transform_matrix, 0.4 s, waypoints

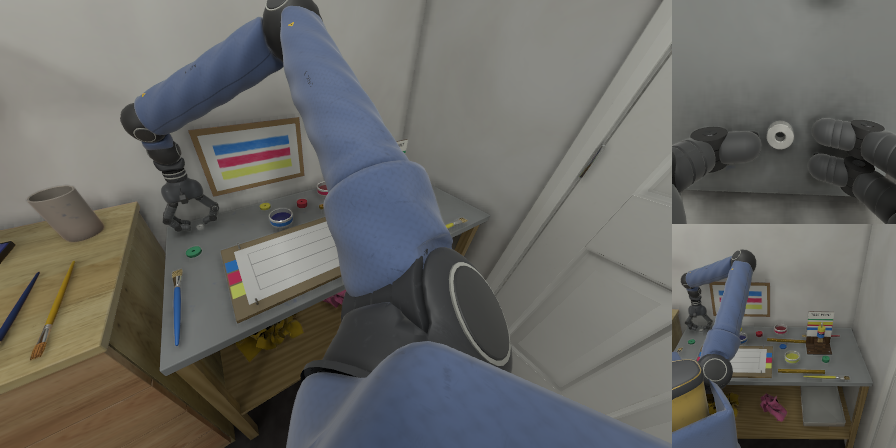R 819 -423 18, 0 1 -100, 56 83 1, 37, tips 0 -29 159, 15 30 160, -15 31 160. Base. Head -63 37. Camera 95 -83 504, 36 -71 -61, -89 -46 0
matrix: -0.830 0.558 0.002 0.819 0.558 0.830 0.006 -0.423 0.002 0.006 -1.000 0.018; gripper: 0.037; thumb: 0.000 -0.029 0.159; index: 0.015 0.030 0.160; middle: -0.015 0.031 0.160
base: 0.000 0.000 0.000
head: -1.098 0.647

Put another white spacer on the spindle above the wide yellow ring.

matrix: -0.830 0.558 0.002 0.815 0.558 0.830 0.005 -0.428 0.001 0.005 -1.000 0.010; gripper: 0.033; thumb: 0.000 -0.027 0.158; index: 0.015 0.027 0.159; middle: -0.015 0.027 0.160
